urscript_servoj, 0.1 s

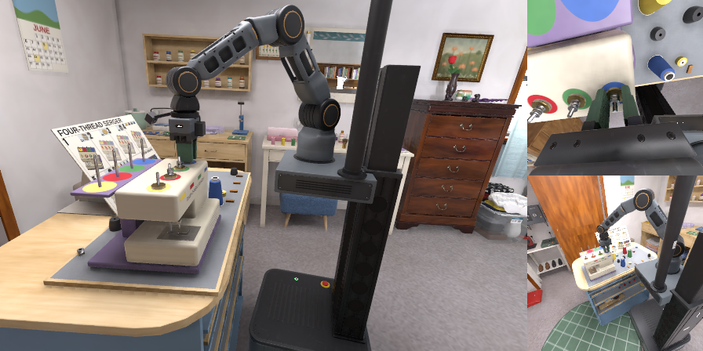R joints -46 31 94 0 55 37, 399 353 220, 0 0 -100, 16 -99 0, 22. Torso joints 579. Base. Camera 71 964 406, 18 -93 -33, -98 -20 5
servoj([-0.8064, 0.5463, 1.6348, -0.0031, 0.9625, 0.6425])
rq_move(196)
set_torso([0.579])
set_base([0.000, 0.000, 0.0000])

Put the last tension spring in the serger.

servoj([-0.8050, 0.5199, 1.6247, -0.0030, 0.9990, 0.6410])
